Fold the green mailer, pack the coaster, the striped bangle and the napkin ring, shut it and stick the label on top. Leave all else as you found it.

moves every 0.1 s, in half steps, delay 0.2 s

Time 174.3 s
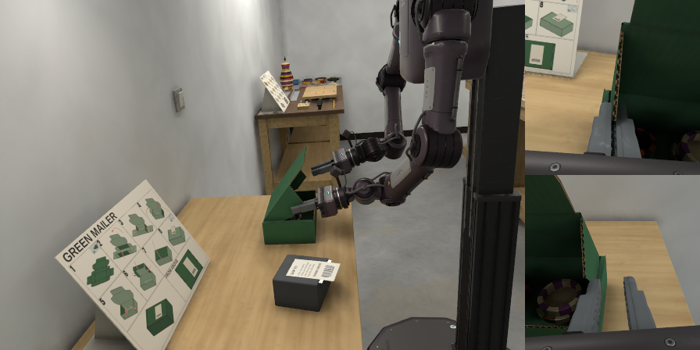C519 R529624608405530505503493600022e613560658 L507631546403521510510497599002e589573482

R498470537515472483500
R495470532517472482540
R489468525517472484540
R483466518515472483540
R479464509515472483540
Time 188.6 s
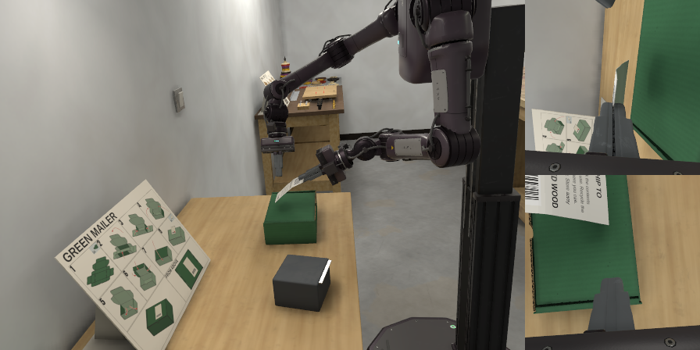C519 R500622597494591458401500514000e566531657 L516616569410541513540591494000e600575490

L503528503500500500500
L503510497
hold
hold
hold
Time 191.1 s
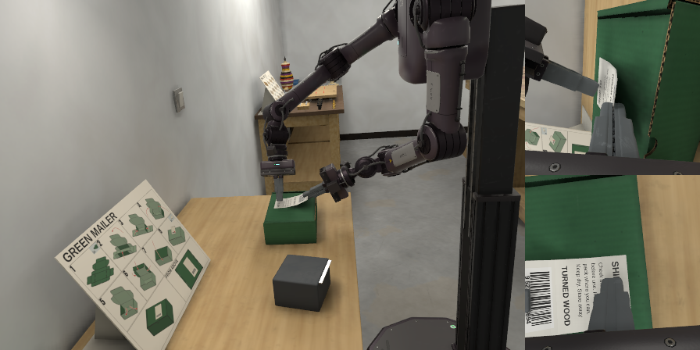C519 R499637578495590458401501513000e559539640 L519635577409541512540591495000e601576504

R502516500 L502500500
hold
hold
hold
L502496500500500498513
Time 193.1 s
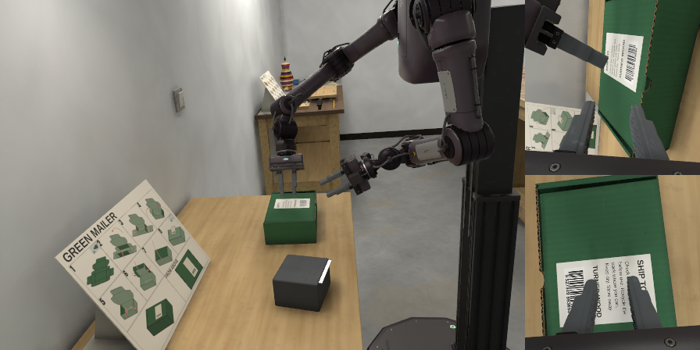C519 R508632577495591458401500513029e565539649 L534625564410541512541591495042e610574487

R504532499 L501494475
R502526500 L500498492
R502520500
R502516502
hold
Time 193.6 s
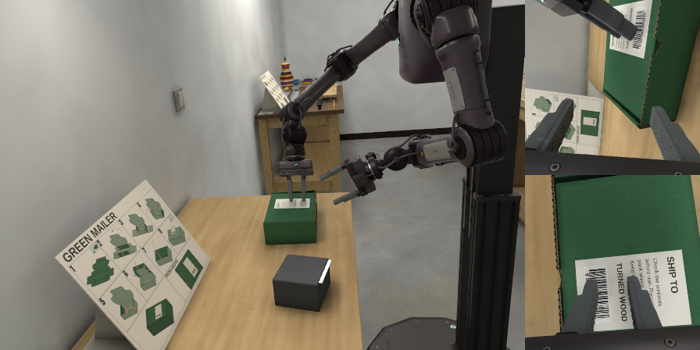C519 R513639576495591458401501513029e567542649 L535622554410541512541591495077e610571477

R502516502
hold
hold
hold
hold
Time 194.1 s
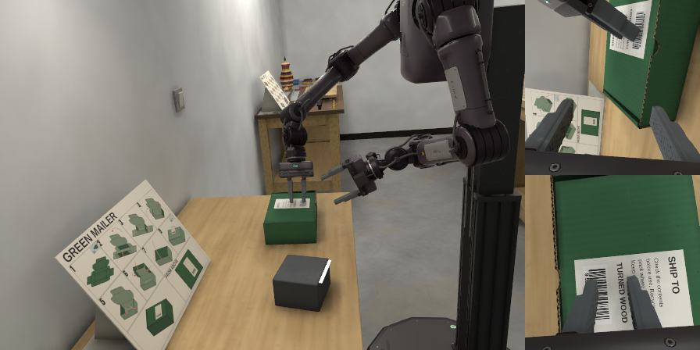C519 R513639576494590457401499513028e567542649 L536622554410541512541591495077e610571478

hold
hold
L500500498
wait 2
R504488501e493488506
R505462505502500498540
R511436522500500500540
R522430544500500500540
R529436559500498500540
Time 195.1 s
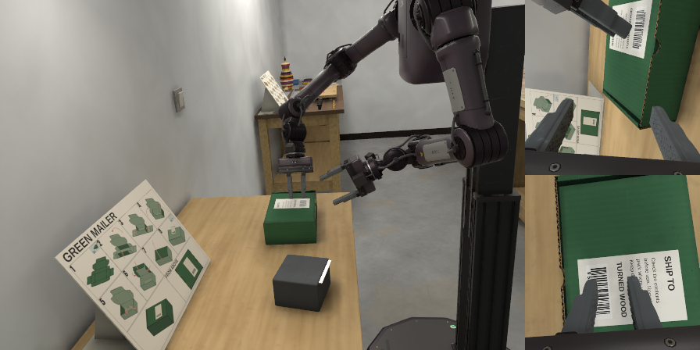C519 R513634577495590458401500513029e567540651 L535622554410541512541591495077e610572477

R530444563500498500531
R526456554
R519468539
R509484521
R503494503
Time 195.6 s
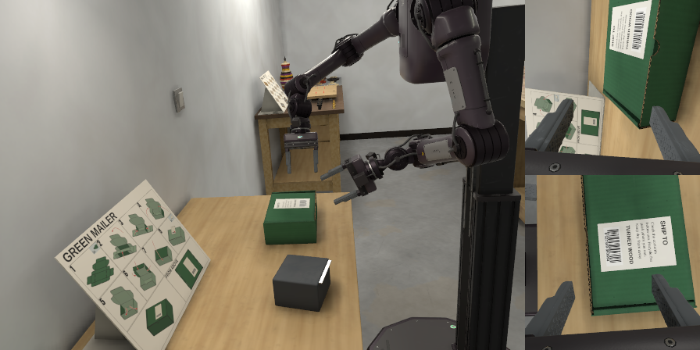C519 R520618592494591458401500513077e576531666 L536622554410541512541591495077e610572477

hold
hold
hold
hold
hold
R500500498
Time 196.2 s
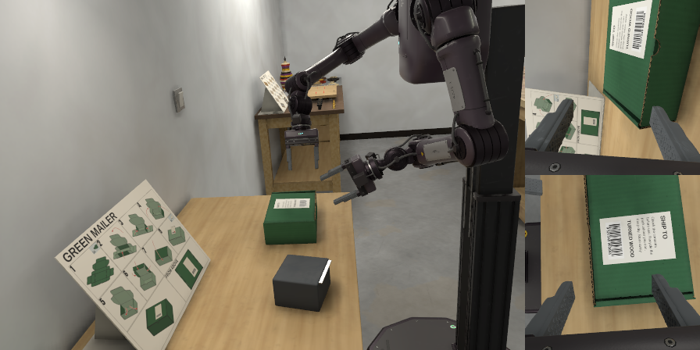C519 R521617594495591458401500513077e578530669 L535622554410541512541591495077e610572477

hold
hold
hold
hold
hold
hold
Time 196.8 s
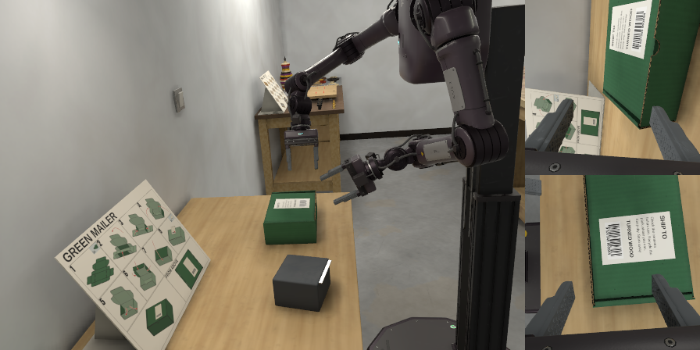C519 R521617594495591458401500513077e578530668 L535622554410541512541591495077e610572477

hold
hold
hold
hold
hold
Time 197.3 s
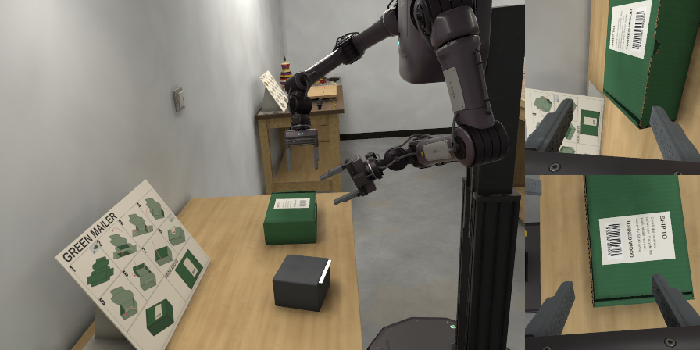C519 R521617594495591458401500513077e578530668 L535622554410541512541591495077e610572477

done
